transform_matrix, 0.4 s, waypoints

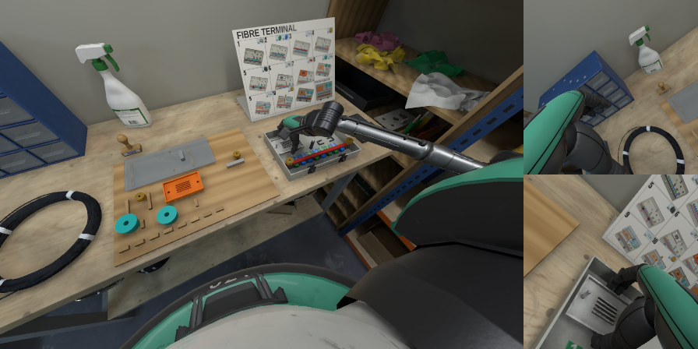R 493 -252 925, 11 -1 -99, 99 11 11, 66, tips 15 6 124, 24 88 126, 6 87 126, -10 43 56, -22 42 51. L 361 378 1301, 0 -1 -100, -99 -16 0, 96, tips 15 12 123, 21 -106 124, 4 -106 125, -13 -107 122, -28 -104 102. Base. Head -18 52. Camera 95 -23 1365, 54 -19 -82, -30 -95 2
right matrix: -0.109 0.988 0.112 0.493 0.994 0.111 -0.012 -0.252 -0.024 0.110 -0.994 0.925; gripper: 0.066; thumb: 0.015 0.006 0.124; index: 0.024 0.088 0.126; middle: 0.006 0.087 0.126; ring: -0.010 0.043 0.056; little: -0.022 0.042 0.051
left matrix: 0.164 -0.986 0.001 0.361 -0.986 -0.164 -0.006 0.378 0.007 0.000 -1.000 1.301; gripper: 0.096; thumb: 0.015 0.012 0.123; index: 0.021 -0.106 0.124; middle: 0.004 -0.106 0.125; ring: -0.013 -0.107 0.122; little: -0.028 -0.104 0.102
base: 0.000 0.000 0.000
head: -0.307 0.906

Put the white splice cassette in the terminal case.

right matrix: -0.109 0.989 0.102 0.492 0.994 0.111 -0.016 -0.251 -0.027 0.100 -0.995 0.967; gripper: 0.076; thumb: 0.015 0.002 0.124; index: 0.024 0.092 0.126; middle: 0.006 0.093 0.126; ring: -0.010 0.042 0.059; little: -0.022 0.041 0.054
left matrix: 0.157 -0.988 0.007 0.362 -0.988 -0.157 -0.007 0.378 0.008 -0.006 -1.000 1.301
base: 0.000 0.000 -0.001
